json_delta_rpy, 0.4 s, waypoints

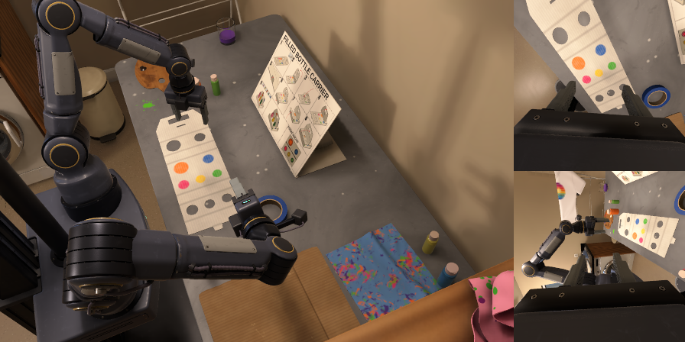R 414 -151 418, 2 96 -30, 10 -30 -95, 45. L 402 285 247, -1 0 -100, 81 -59 -1, 78. Base. Camera 298 -717 1250, 17 58 -80, 93 -37 -8

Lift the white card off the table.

{"right": {"position": {"x": 8.0, "y": 17.1, "z": -14.4}, "rotation": {"roll": 17.0, "pitch": -1.1, "yaw": 0.8}}, "left": {"position": {"x": -10.3, "y": 71.5, "z": -110.1}, "rotation": {"roll": 0.4, "pitch": -0.4, "yaw": 28.4}}}
